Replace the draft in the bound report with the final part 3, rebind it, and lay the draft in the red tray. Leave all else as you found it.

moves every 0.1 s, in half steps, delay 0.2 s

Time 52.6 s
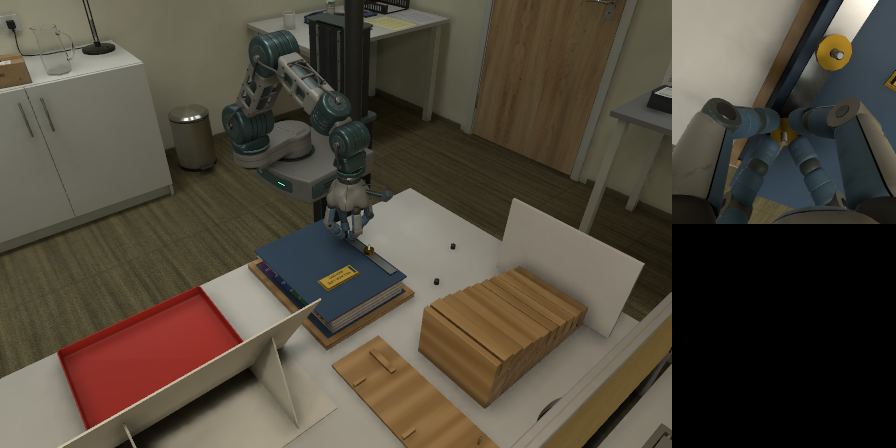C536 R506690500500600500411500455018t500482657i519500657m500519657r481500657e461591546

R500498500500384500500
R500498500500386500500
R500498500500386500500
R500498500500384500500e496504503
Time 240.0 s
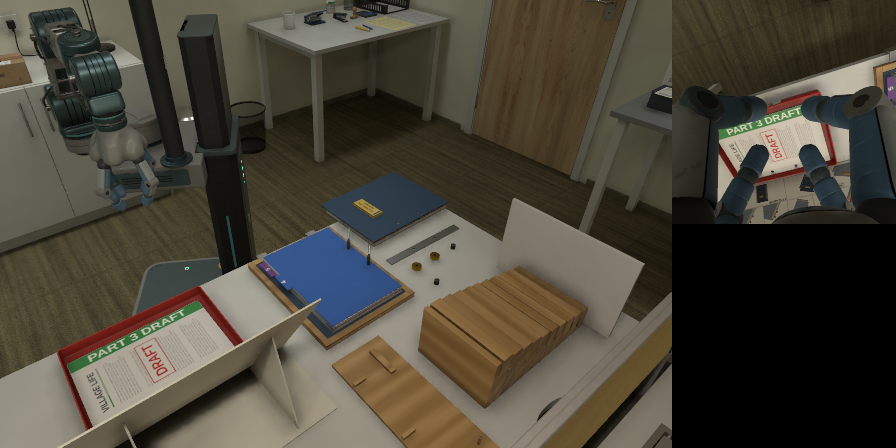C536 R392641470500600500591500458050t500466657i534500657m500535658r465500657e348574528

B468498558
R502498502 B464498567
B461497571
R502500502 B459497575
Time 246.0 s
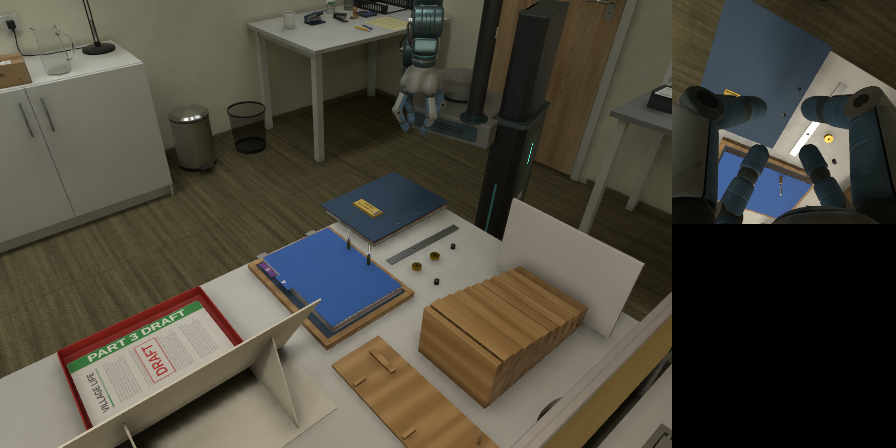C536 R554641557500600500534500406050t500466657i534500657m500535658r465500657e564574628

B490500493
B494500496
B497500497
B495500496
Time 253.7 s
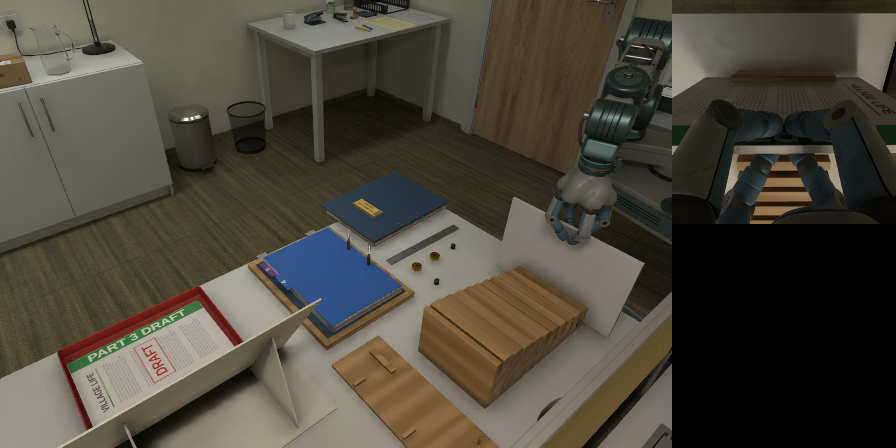C536 R624661457500600500487500401009t500486655i514500655m500514655r486500656e664578514

R500476500
R502462500
R502448502
R500438500
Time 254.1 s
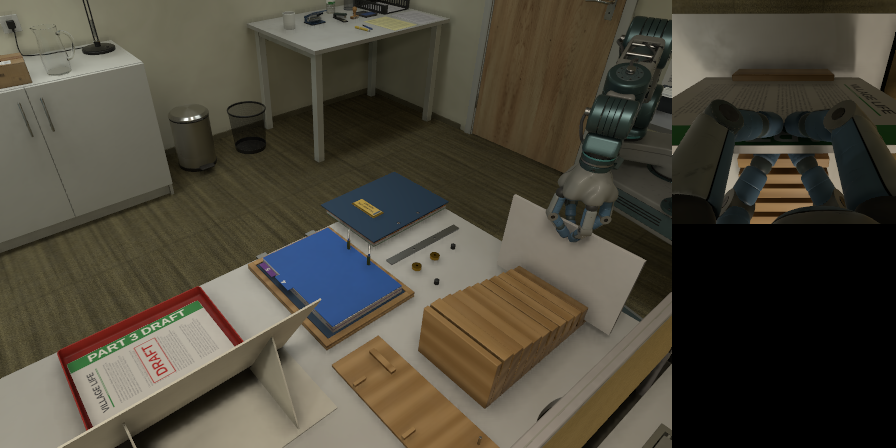C536 R624658457500600500487500401009t500486655i514500655m500514655r486500656e664577515

R500436500
R500438500
R502448500
R500462500
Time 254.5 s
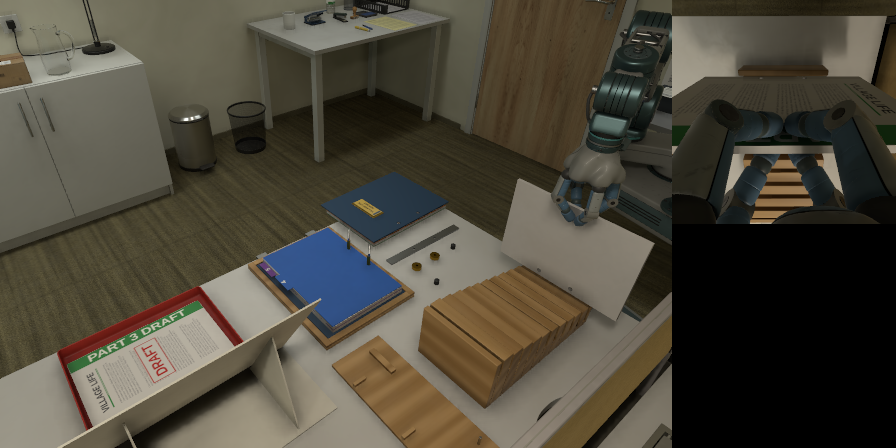C536 R624647457500600500487500401009t500486655i514500655m500514655r486500656e665574516

R500476500
R500486500
hold
Ri459499465r541499464
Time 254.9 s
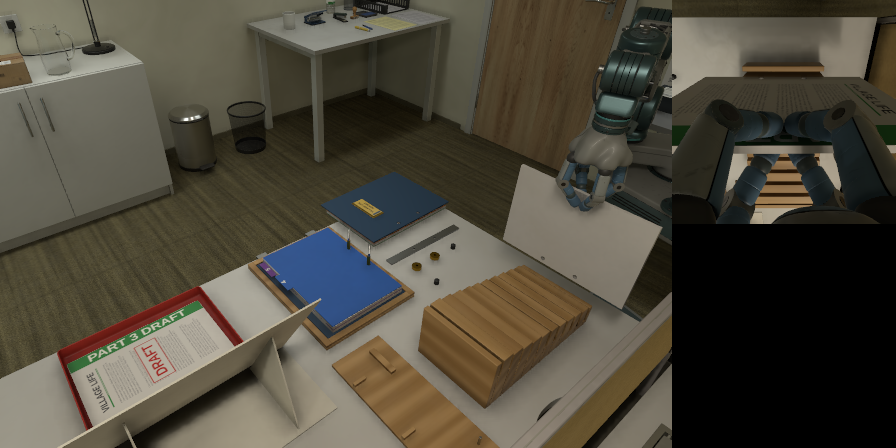C536 R624639457500600500487500401009t500486655i514500655m500514655r486500656e666573516

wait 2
Rt500527481i459499465r541499464
Ri459499465r541499464
R500500502i459499465r541499464
Ri459499465r541499464
Ri459499465r541499464
R502498500i459499464r541499464
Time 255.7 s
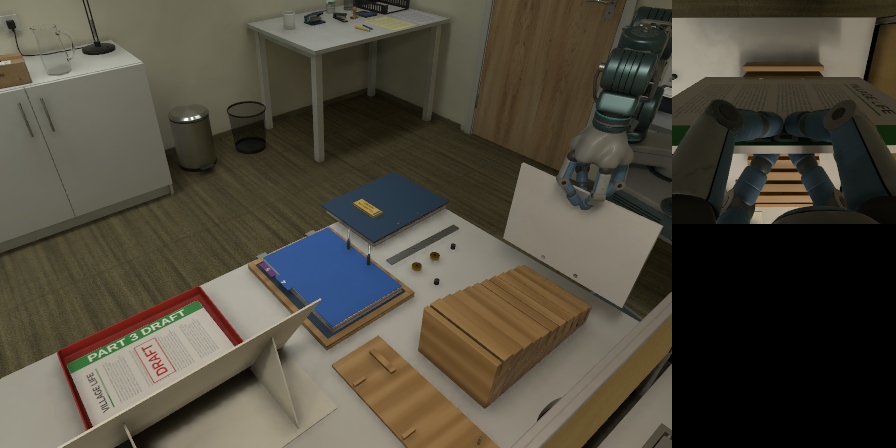C536 R624638457500600500487500401009t500486655i514500655m500514655r486500656e666573516

Ri459498464r541498464
Ri459498465r541498464
Ri459498465r541498464 B501500500
Ri459498464r541498464 B504500502
Ri459498464r541498464 B507500504
Ri459498464r541498464 B511500505
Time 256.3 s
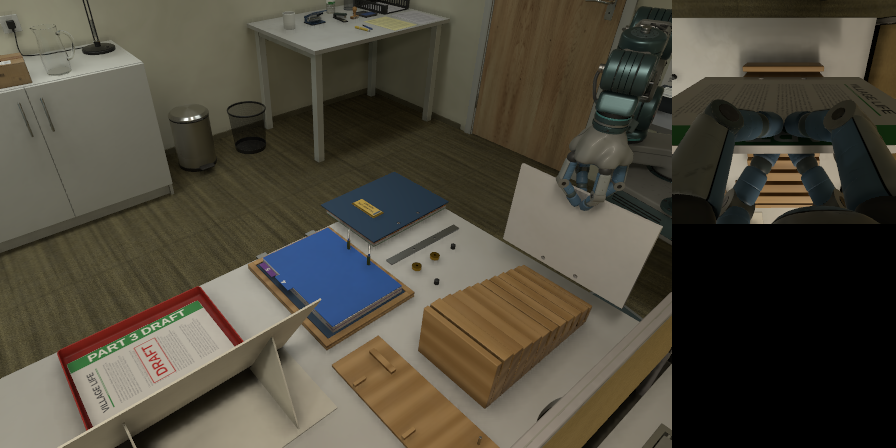C536 R624639457500600500487500401009t500486655i514500655m500514655r486500656e666573516

Ri459498464r541498464 B516500507
Ri459498464r541498464 B520500509
Ri459498464r541498464 B524500511
Ri459498464r541498464 B527500512
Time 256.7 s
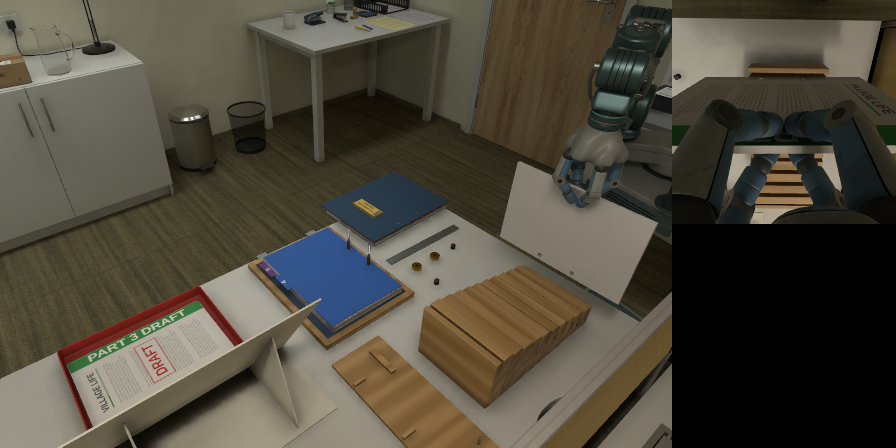C536 R622639460500600500489500401009t500486655i514500655m500514655r486500656e664573519

Ri459498464r541498464 B531500514
Ri459498464r541498464 B535501516
Ri459498464r541498464 B539501517
Ri459498464r541498464 B542501517
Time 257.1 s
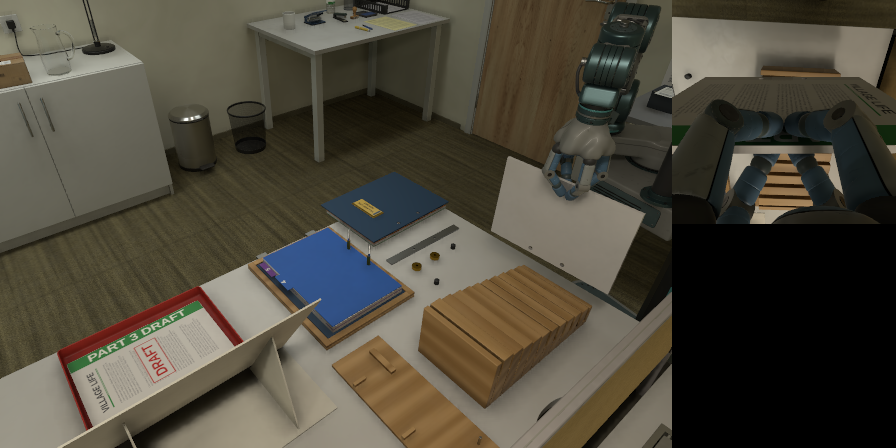C536 R619639467500600500493500400009t500486655i514500655m500514655r486500656e659573527

Ri459498464r541498464 B545501518
Ri459498464r541498464 B548501521
Ri459498464r541498464 B552501522
Ri459498464r541498464 B555501524
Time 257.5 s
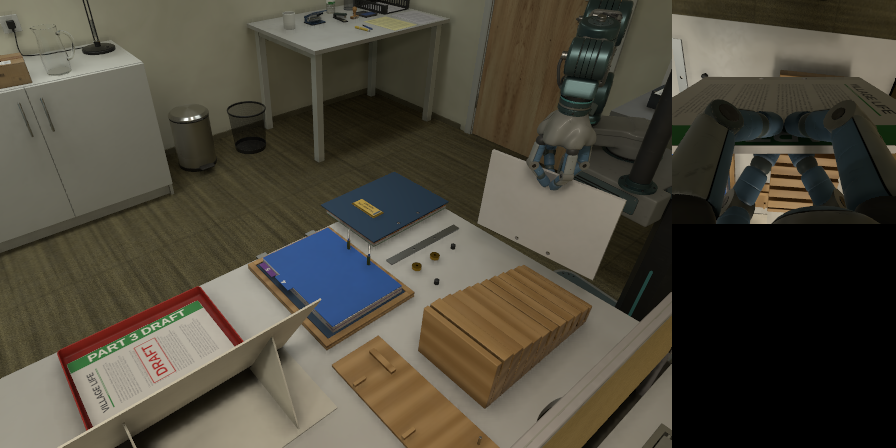C536 R614639478500600500499500400009t500486655i514500655m500514655r486500656e650573539

Ri459498464m501460465r541498464 B557501525
Ri459498464m501460465r541498464 B560502526
Ri459498464m501460465r541498464 B562502528
Ri459498464m501460465r541498464 B564502528
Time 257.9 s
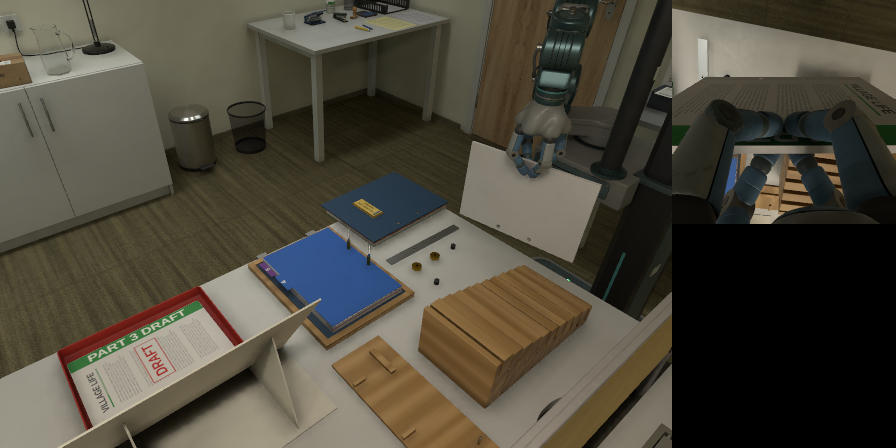C536 R606639491500600500506500400009t500486655i514500655m500514655r486500656e638573554

Ri459498464m501460465r541498464 B566502527
Ri459498464m501460465r541498464 B569502529
Ri459498464m501460465r541498464 B570502530
Ri459498464m501460465r541498464 B571502531
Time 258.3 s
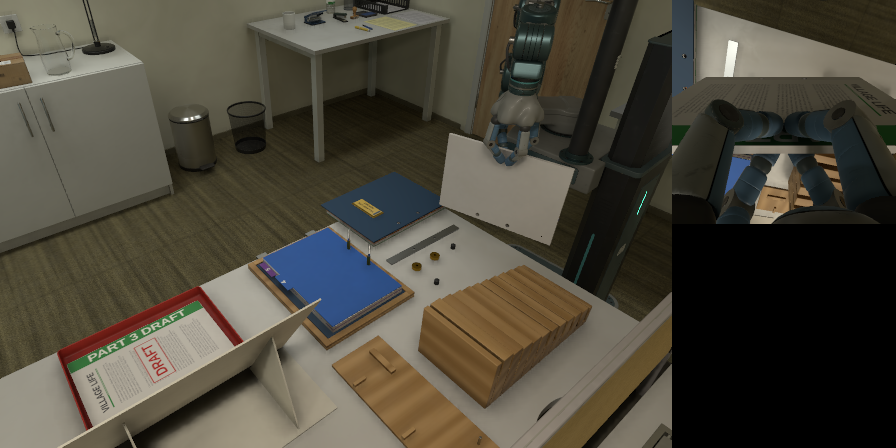C536 R596639505500600500515500401009t500486655i514500655m500514655r486500656e623573571

Ri459498464m501460465r541498464 B573502531
R502498500i459498464m501460465r541498464 B574502532
Ri459498464m501460465r541498464 B575502532
Ri459498464m501460465r541498464 B575502533
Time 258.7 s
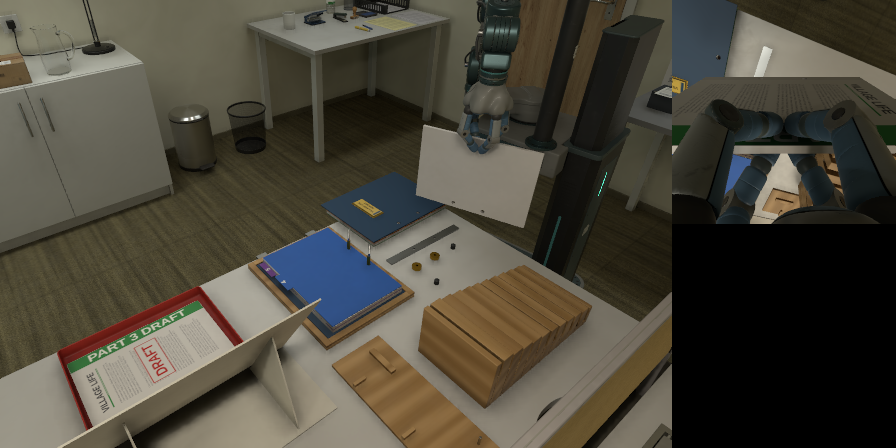C536 R584639520500600500524500403009t500486655i514500655m500514655r486500656e604573588

Ri459498464m501460465r541497464 B575502533
Ri459497464r541497464 B576503533
Ri459497464m501460466r541497464 B576503533
Ri459497464m501460466r541497464 B576503532
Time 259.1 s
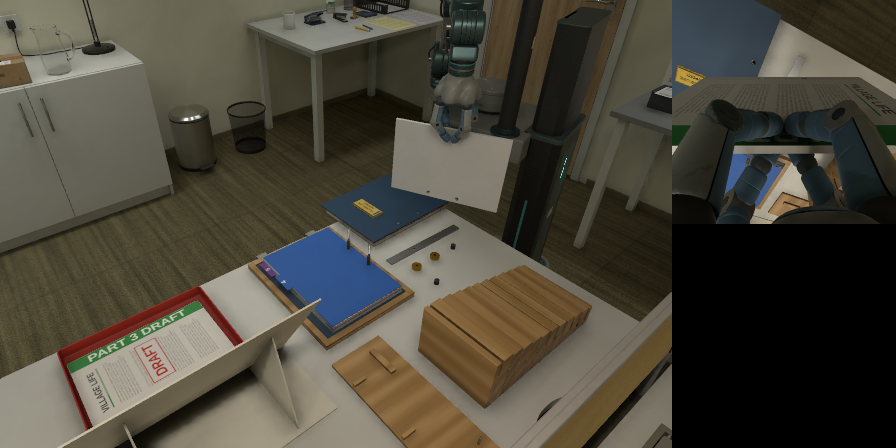C536 R569639534500600500534500406009t500486655i514500655m500514655r486500656e583573603

Ri459497464m501460466r541497464 B575502531
Ri459497464m501460466r541497464 B574502531
Ri459497464m501460466r541497464 B573502532
Ri459497464m501460466r541497464 B572503532
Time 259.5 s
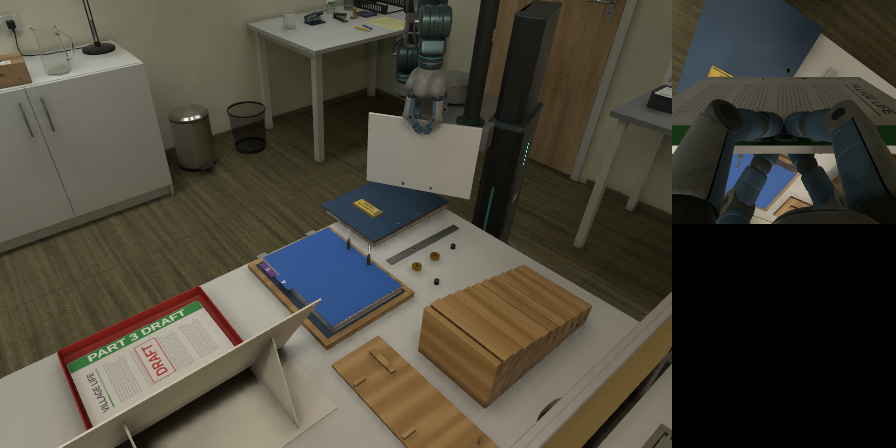C536 R551639548500600500544500410009t500486655i514500655m500514655r486500655e554573620

R500496500i459497464m501460466r541497464 B571502531
Ri459497464m501460466r541497464 B570502529
Ri459497464m501460466r541497464 B568502529
Ri459497464m501460466r541497464 B566502529
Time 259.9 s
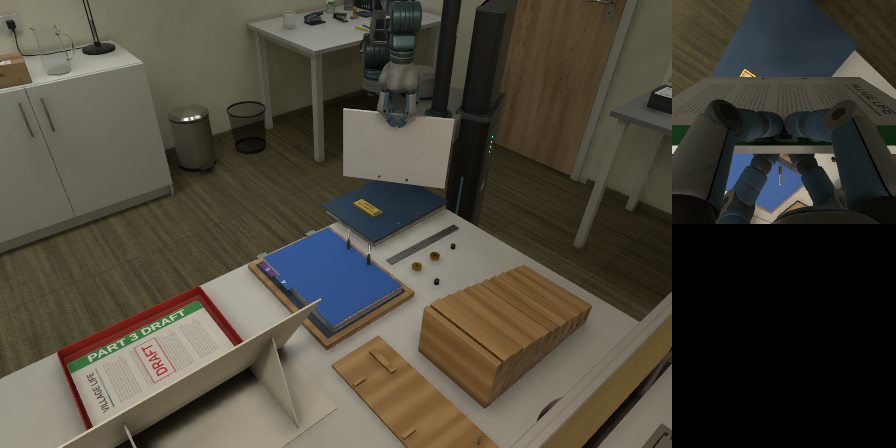C536 R537638556500600500551500414009t500486655i514500655m500514655r486500656e536573627

Ri459497463m501460466r541497464 B564502527
Ri459497463m501460466r541497464 B561502526
Ri459497463m501460466r541497464 B559502525
Ri459497464m501460466r541497464 B556502523
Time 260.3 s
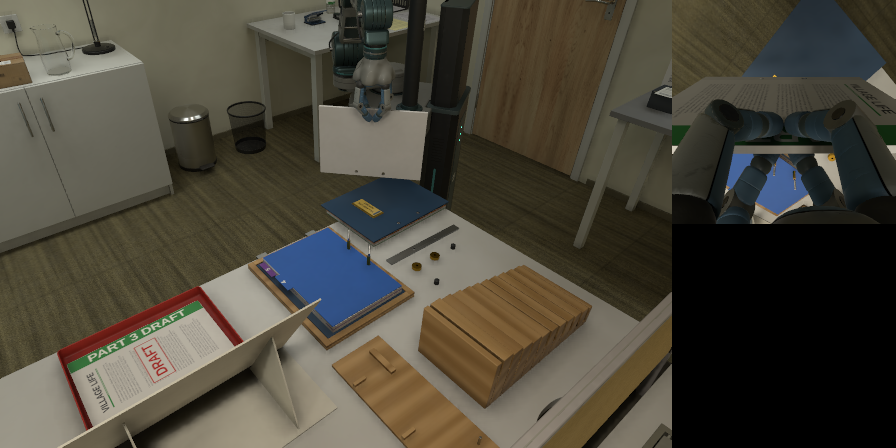C536 R521638564500600500559500419009t500486655i514500655m500514655r486500655e514573635

Ri459497464m501460466r541497464 B553502522
Ri459497463m501460466r541497464 B550501520
Ri459497463m501460466r541497464 B548501519
Ri459497463m501460466r541497464 B545501519
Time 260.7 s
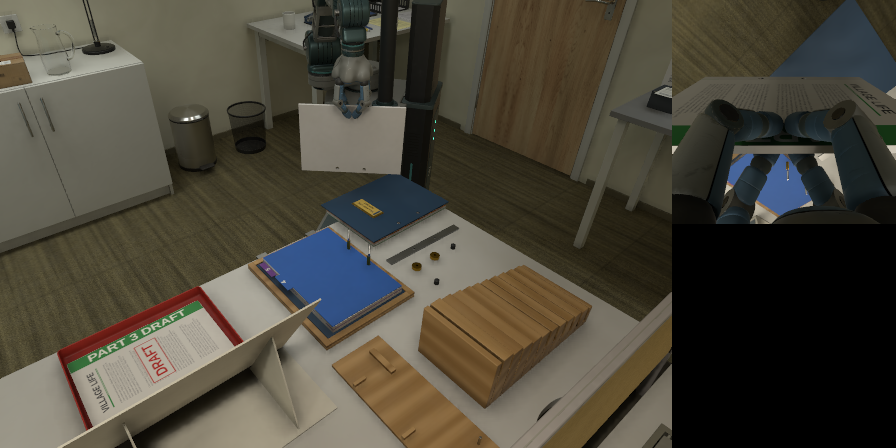C536 R508638570500600500565500424009t500486655i514500655m500514655r486500655e495573640

R498498500i459497463m501460466r541497464 B541501518
R500498500i459497463m501460466r541497464 B537501515
Ri459497463m501460466r541497464 B533501513
Ri459497463m501460466r541497464 B530501511
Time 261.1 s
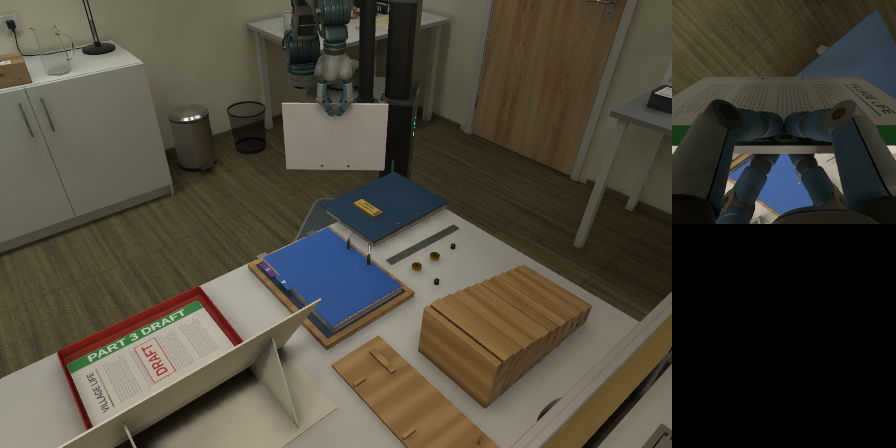C536 R496639574500600500569500428009t500486655i514500655m500514655r486500655e479573643

Ri458497463m501460466r541497464 B526501509
Ri458497463m501460466r541497464 B522500508
Ri458497463m501460466r541497464 B519500506
Rt500528481i458497463m501460466r541497464 B515500506
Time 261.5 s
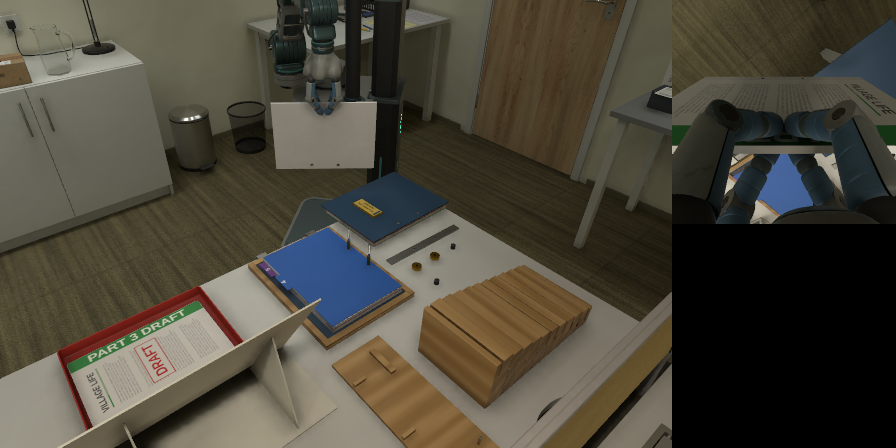C536 R489639576500600500572500430009t500486655i514500655m500514655r486500655e468573645

Ri458497463m501460466r541497464 B510500505
Ri458497463m501460466r541497464 B506500503
Ri458497463m501460466r541497464
Ri458497463m501460466r541497464 B502500504
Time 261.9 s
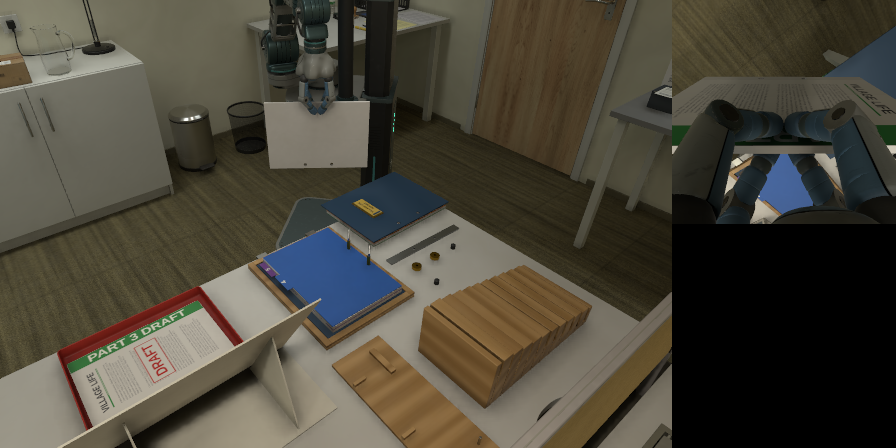C536 R485639577500600500573500431009t500486655i514500655m500514655r486500656e462573645

Ri458497463m501460466r541497464 B505500506
Ri458497463m501460466r541497464 B509500509
Ri458497463m501460466r541497464 B513500511
Ri458497463m501460466r541497464 B517501514
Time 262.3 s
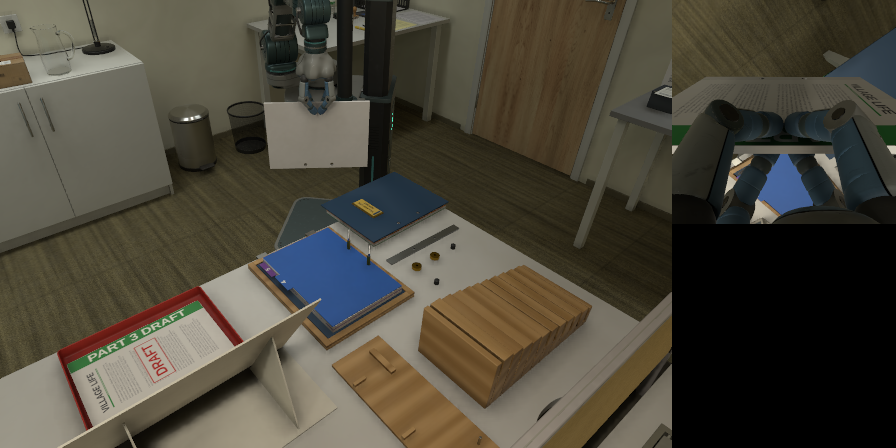C536 R485639577500600500573500432009t500486655i514500655m500514655r486500656e461573645

Ri458497463m501460466r541497463 B520501516
Ri458497463m501460466r541497463 B524501517
Ri458497463m501461467r541497464 B528501519
Ri458497463m501461466r541497464 B531501523
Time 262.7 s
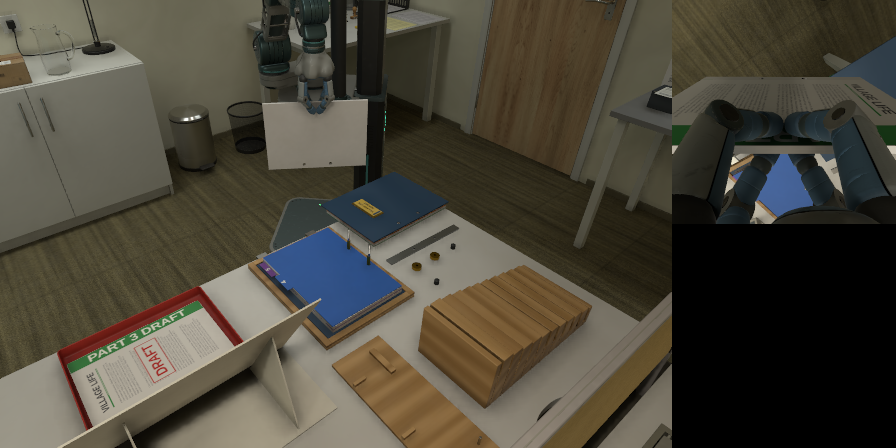C536 R483639578500600500577500436009t500486655i514500655m500514655r486500655e457573645

Ri458497463m501461467r541497464 B534501525
R502498502i458497463m501461467r541497464 B538501529
Ri458497463m501461467r541497464 B541501532
Ri458497463m501461467r541497464 B544501535
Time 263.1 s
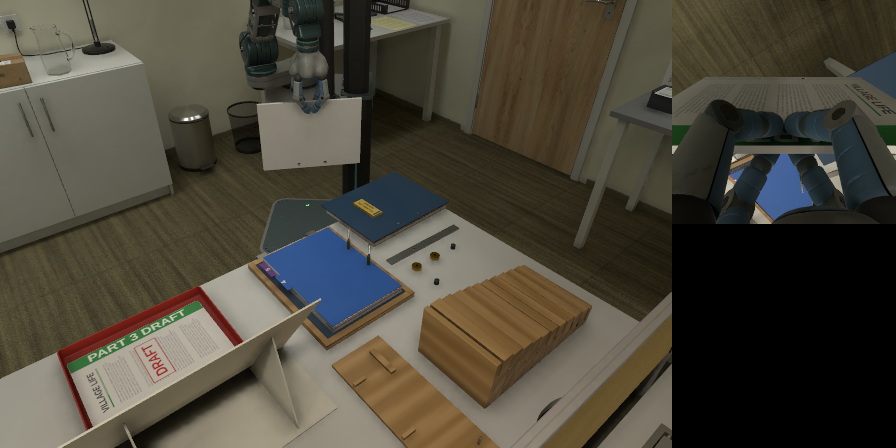C536 R479639579500600500581500442009t500486655i514500655m500514655r486500655e448573644

Ri458497463m501461467r541496464 B547502538
Ri458497463m501461467r541496464 B550502541
Ri458497463m501461467r541496464 B553502543
Ri458496463m501461467r541496464 B556502544
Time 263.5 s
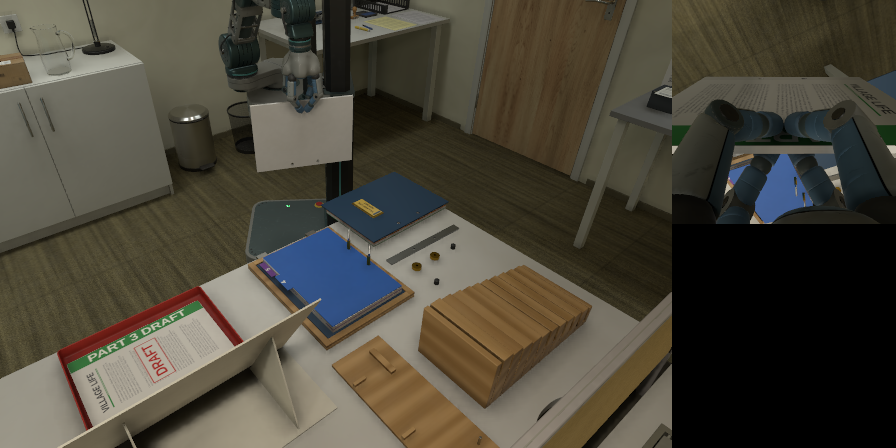C536 R474639580500600500588500452009t500486655i514500655m500514655r486500655e436573641

Ri458496463m501461467r541496464 B558503548
Ri458496463m501461467r541496464 B560503550
Ri458496463m501461467r541496464 B563503550
R500496500i458496463m501461467r541496464 B565503551
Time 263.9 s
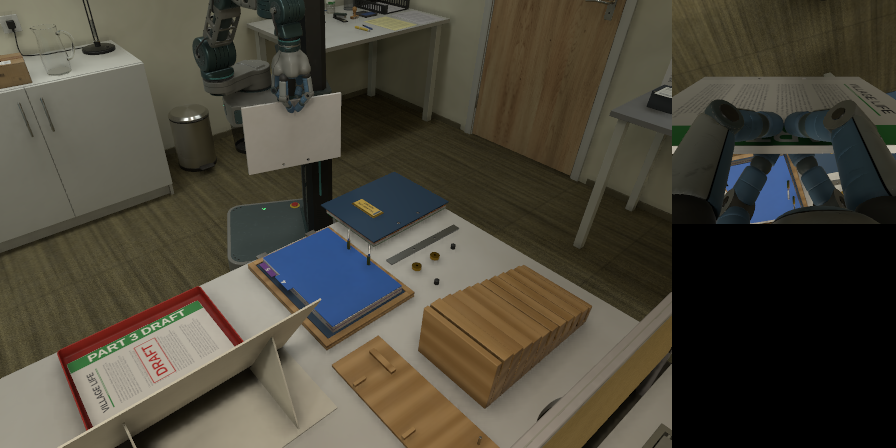C536 R466639581500600500594500466009t500486655i514500655m500514655r486500655e417573635

Ri458496463m501461467r541496464 B567503554
Ri458496463m501461467r541496464 B568504556
Ri458496463m501461467r541496464 B569504558
Ri458496463m501461467r541496464 B571504558
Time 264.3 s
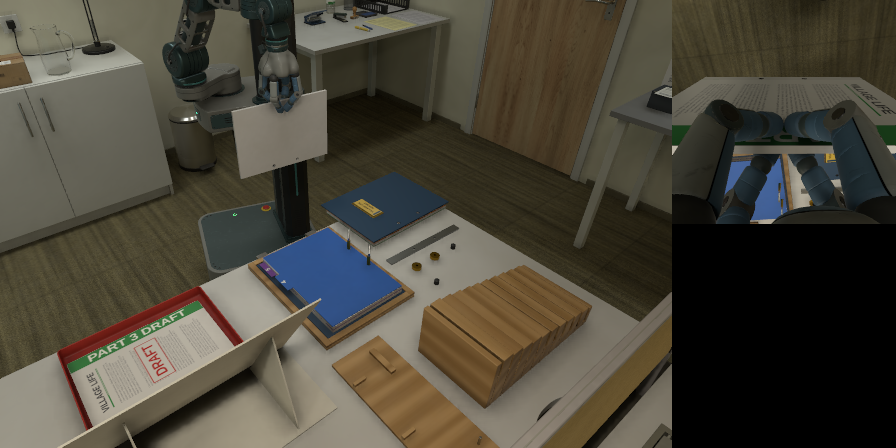C536 R458638580500600500598500480009t500486655i514500655m500514655r486500655e405573628

Ri458496463m501461467r541496464 B573504558
Ri458496463m501461467r541496464 B574504559
Ri458496463m501461467r541496464 B574505560
Ri458496463m501461467r541496464 B575505561
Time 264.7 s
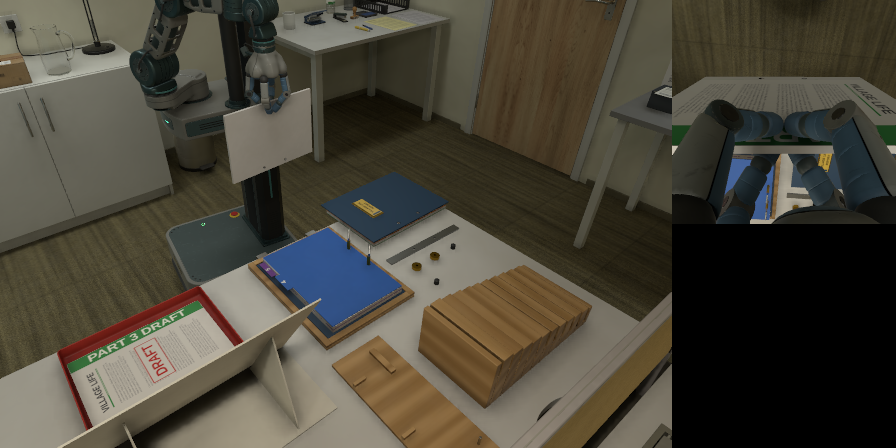C536 R450638578500600500600500498009t500486655i514500655m500514655r486500655e389573615

Ri458496463m501461467r541496464 B575505560
Ri458496463m501461467r541496464 B575504559
Ri458496463m501461467r541496464 B576505559
Ri458496463m501461467r541496464 B576505560
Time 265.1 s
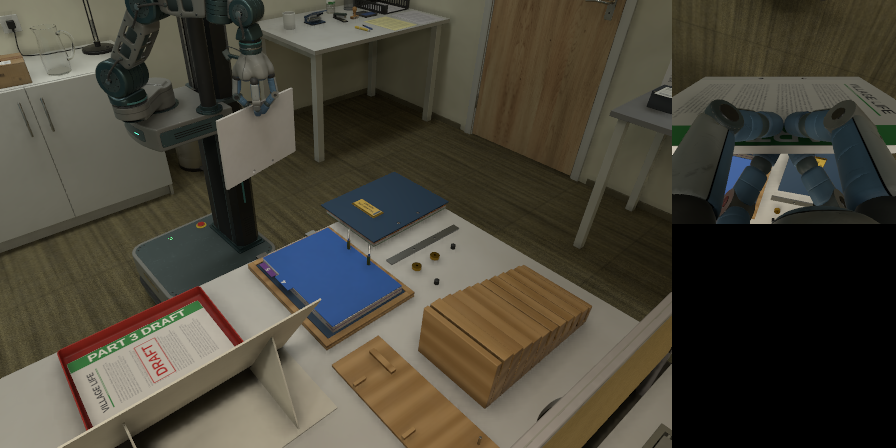C536 R442638575500600500599500517009t500486655i514500655m500514655r486500655e375573600

Ri458496462m501461467r541496464 B575504559
Ri458496462m501461467r541496464 B574504557
Ri458496462m501461467r541496464 B574504559
Ri458496462m501461467r541496464 B574504559
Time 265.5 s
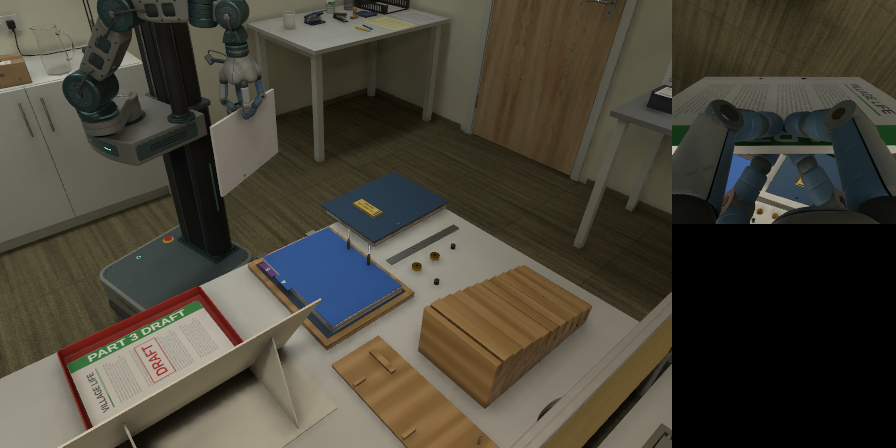C536 R433638569500600500593500537009t500486655i514500655m500514655r486500655e361573576

Ri458496462m501461467r541496464 B572504557
Ri458496462m501461467r541496464 B571504556
Ri458496462m501461467r541496464 B569504555
Ri458496462m501461467r541496464 B568504553
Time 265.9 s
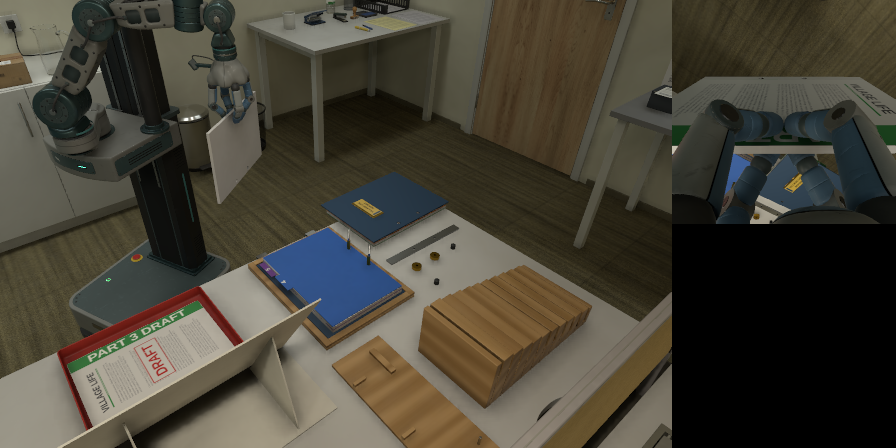C536 R427638563500600500585500552009t500486655i514500655m500514655r486500655e356573561

Ri458496462m501461467r541496464 B566503551
Ri458496462m501461467r541496464 B564503549
Ri458496462m501461467r541496463 B562503549
Ri458496462m501461467r541496464 B560503548
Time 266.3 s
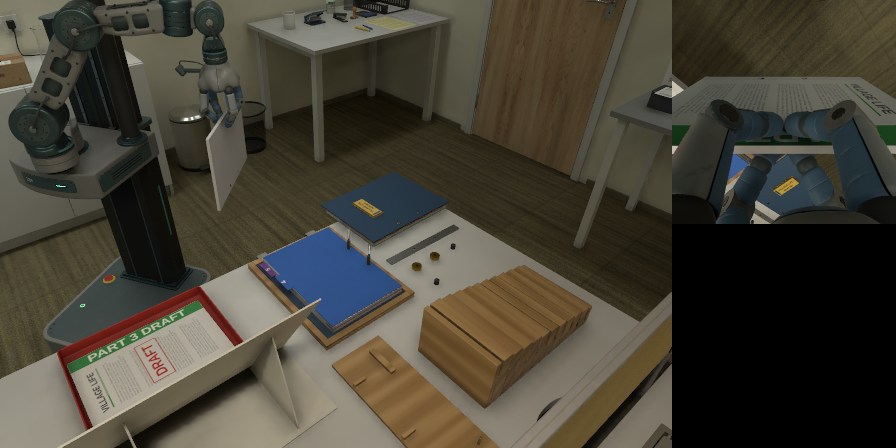C536 R423638556500600500576500565009t500486655i514500655m500514655r486500655e353573542

Ri458496462m501461467r541496463 B558502545
Ri458496462m501461467r541496464 B555502542
Ri458496462m501461467r541496463 B552502541
Ri458496462m501461467r541496464 B550502540
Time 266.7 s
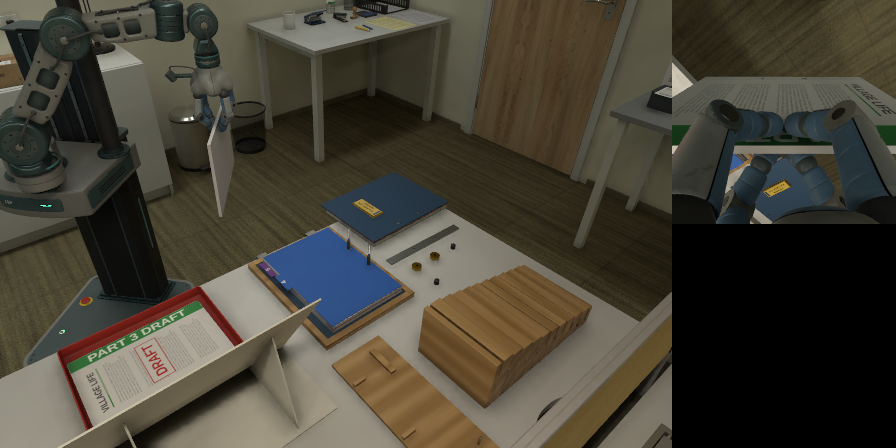C536 R420638549500600500565500576009t500486655i514500655m500514655r486500655e352573525

Ri458496462m501461467r541496463 B547502537
Ri458496462m501461467r541496463 B544501534
Ri458496462m501461468r541496464 B540501530
Ri458496462m501461468r541496464 B537501529
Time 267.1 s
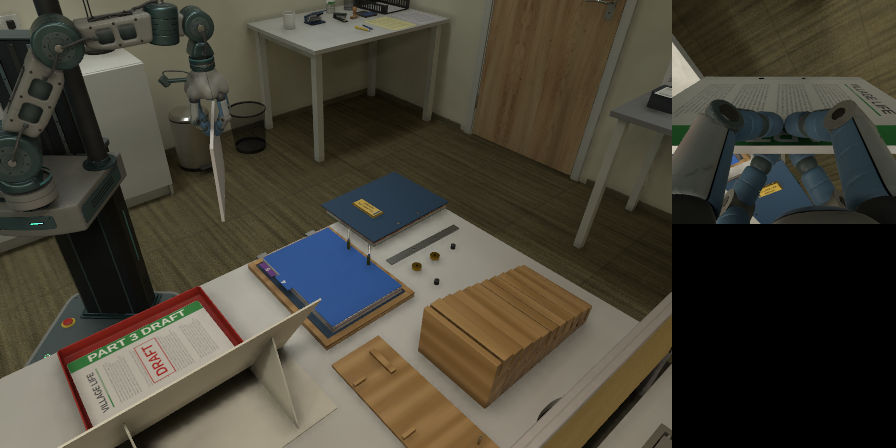C536 R418638542500600500554500584009t500486655i514500655m500514655r486500655e355573507

Ri458496462m501461468r541496464 B534501527
Ri458496462m501461468r541496464 B531501524
R500498498i458496462m501461468r541496464 B527501521
Ri458496462m501461468r541496464 B523500518
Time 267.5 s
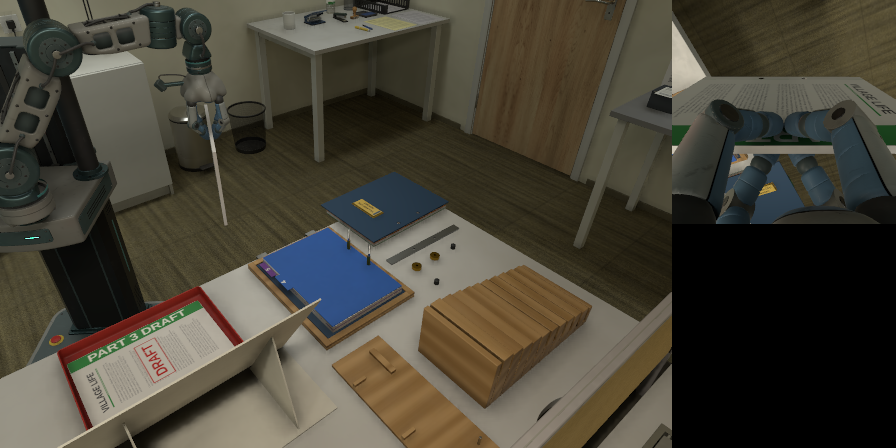C536 R417638539500600500547500588009t500486655i514500655m500514655r486500655e356573500

Ri458496462m501461468r541496464 B520500514
Ri458496462m501461468r541496464 B516500513
Ri458496462m501461468r541496464 B512500511
Ri458496462m501461468r541496464 B509500508
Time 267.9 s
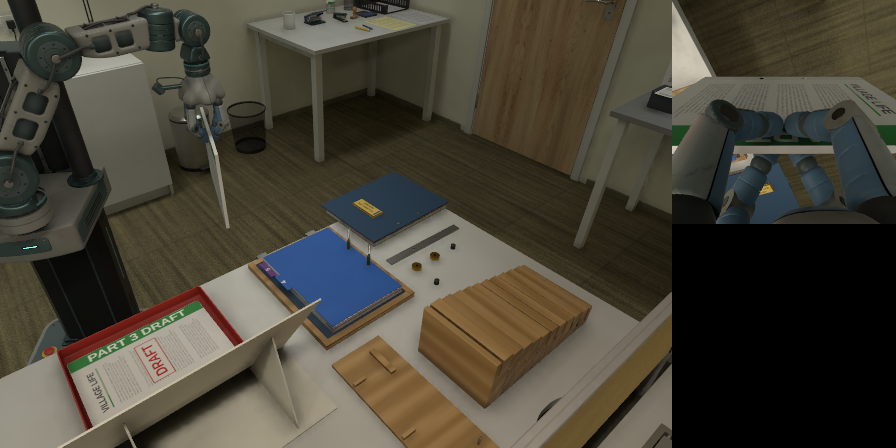C536 R417639535500600500543500590009t500486655i514500655m500514655r486500655e358573493

Ri458496462m501461468r541495464 B505500506
Ri458496462m501461468r541495464
Ri458496462m501461468r541495464
Ri458496462m501461468r541495464
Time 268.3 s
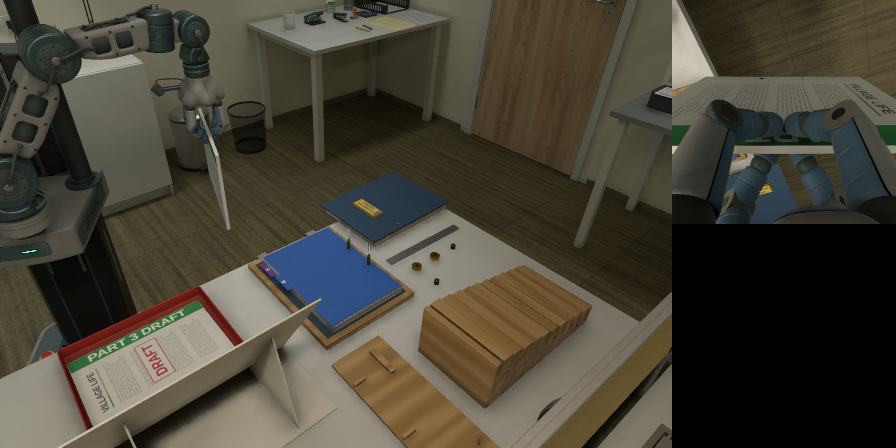C536 R417639534500600500541500591009t500486655i514500655m500514655r486500655e359573490

Ri458496462m501461468r541495464
Ri458496462m501462468r541495464
Ri458496462m501462468r541495464
Ri458496462m501462468r541495464
